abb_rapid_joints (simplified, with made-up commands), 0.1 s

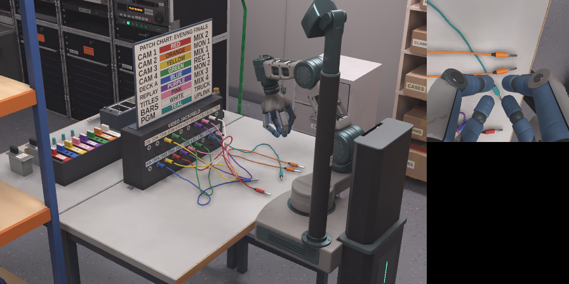R joints 96 -90 29 81 52 83 156, 375 -282 997, -28 -7 -96, -82 54 20, 22, tips 0 -21 157, 21 0 157, 0 21 158, -20 0 158. Torso joints 578. Base. Camera -863 1605 2016, 58 -69 -43, -77 -64 0
MoveAbsJ [95.6,-90.0,28.6,81.5,52.1,83.1,155.7], v10, fine, tool0;
g_MoveTo 22.1;
Set_thumb [0.0,-20.5,157.3];
Set_index [20.7,0.0,157.4];
Set_middle [0.0,20.6,157.9];
Set_ring [-20.5,0.0,157.6];
Set_torso [577.9];
Set_base [0.0,0.0,0.0];

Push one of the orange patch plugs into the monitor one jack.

MoveAbsJ [105.4,-96.8,34.9,72.2,55.7,85.4,154.5], v400, fine, tool0;
g_MoveTo 22.6;
Set_thumb [0.0,-20.6,157.9];
Set_index [20.4,0.0,157.5];
Set_middle [0.0,20.5,157.9];
Set_ring [-21.0,0.0,157.8];
Set_torso [574.3];
Set_base [0.2,0.0,0.0];
